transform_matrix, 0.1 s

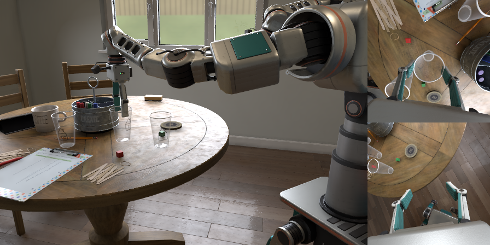R 484 149 241, 26 32 -91, 48 -86 -17, 104. L 584 675 146, 0 -1 -100, 100 0 0, 81. Camera -526 1022 481, 82 -46 -32, -49 -87 -1
right matrix: 0.839 0.477 0.262 0.484 0.389 -0.863 0.323 0.149 0.380 -0.168 -0.909 0.241; gripper: 0.104
left matrix: 0.004 1.000 -0.002 0.584 1.000 -0.004 -0.006 0.675 -0.006 -0.002 -1.000 0.146; gripper: 0.081

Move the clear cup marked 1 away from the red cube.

right matrix: 0.730 0.611 0.306 0.480 0.459 -0.770 0.444 0.189 0.507 -0.184 -0.842 0.204
left matrix: 0.005 1.000 -0.005 0.592 1.000 -0.005 -0.006 0.616 -0.006 -0.005 -1.000 0.160; gripper: 0.079
